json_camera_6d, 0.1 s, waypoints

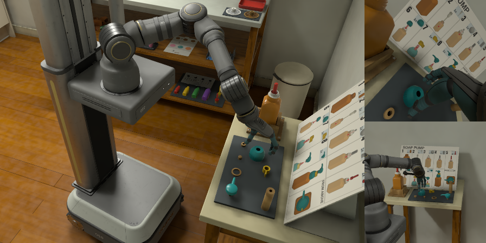R 238 75 1047, -3 74 68, 89 34 -32, 65, tips 13 -1 106, 20 76 106, 5 78 105. Base. Camera 812, 3 -74 -68
{"arm": {"position": [0.238, 0.075, 1.047], "rotation": [0.463, -0.588, 0.663, 0.886, 0.336, -0.320], "gripper": 0.065, "thumb": [0.013, -0.001, 0.106], "index": [0.020, 0.076, 0.106], "middle": [0.005, 0.078, 0.105]}, "base": [0.000, 0.000, 0.000]}

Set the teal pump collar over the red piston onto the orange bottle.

{"arm": {"position": [0.237, 0.094, 1.066], "rotation": [0.464, -0.588, 0.663, 0.885, 0.336, -0.321], "gripper": 0.055, "thumb": [0.013, 0.005, 0.105], "index": [0.020, 0.072, 0.106], "middle": [0.005, 0.073, 0.105]}, "base": [0.000, 0.000, 0.000]}
